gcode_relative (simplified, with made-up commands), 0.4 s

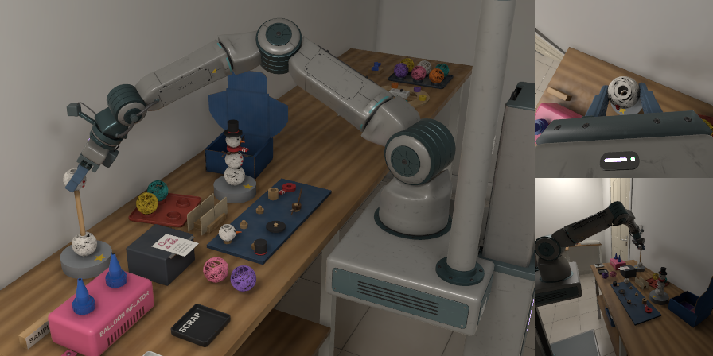R 765 254 227, 53 28 -80, 46 -89 -1, 47. Base. Camera -260 1284 952, 41 -79 -46, -89 -46 -1

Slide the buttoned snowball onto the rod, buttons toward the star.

G91 G1 X-0.1 Y0.2 Z-58.3 A0.0 B0.0 C0.0 S44.6
